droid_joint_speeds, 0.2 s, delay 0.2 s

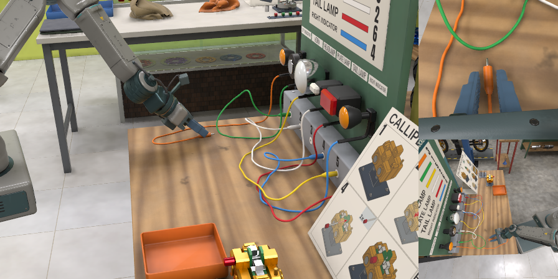R joints -35 46 -45 121 -36 -31 -123, 647 -29 23, 72 -7 -69, -8 -100 2, 20. Torso joints 466. Camera 128 -1277 639, 36 83 -43, 91 -41 -3

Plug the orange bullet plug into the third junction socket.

[0.00, 0.00, 0.00, 0.00, 0.00, 0.00, 0.00, 0.82, 0.000]
